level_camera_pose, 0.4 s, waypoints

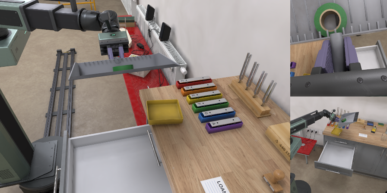R -89 342 586, 22 33 -92, -97 0 -23, 22. Base. Camera 963, 0 65 76, 100 0 0
R478586397522533408403500477022 B500500500

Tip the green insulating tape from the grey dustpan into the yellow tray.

R486587418523536409403501476000
